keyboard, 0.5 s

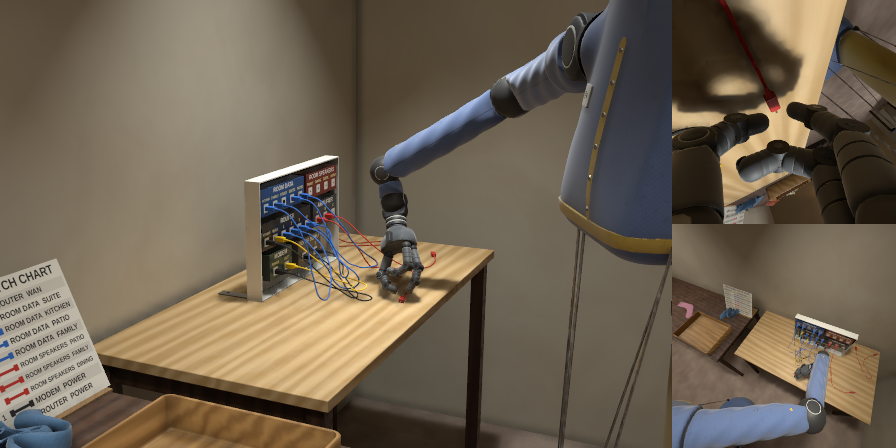R 183 707 2209, 6 77 -64, 76 -44 -47, 0, tips 0 -29 170, 15 12 178, -15 -25 119. Base. Camera 1573, 0 23 97, 100 0 0

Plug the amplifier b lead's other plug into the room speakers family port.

> d1 f18 w2
